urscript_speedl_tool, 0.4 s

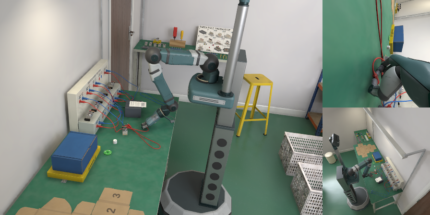R -31 1022 1642, -53 74 42, -62 0 -78, 3, tips 18 32 106, 20 54 108, 7 45 64. Base. Camera 1824, 4 47 88, 100 -8 0

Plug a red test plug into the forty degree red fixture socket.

speedl(in_tool([-0.012, 0.003, -0.009, -0.11, -0.26, -0.09]), a=5)
rq_move(255)
set_thumb([-0.002, 0.002, 0.001])
set_index([-0.001, 0.001, -0.001])
set_middle([0.000, 0.000, -0.004])
set_base([0.000, 0.000, 0.000])
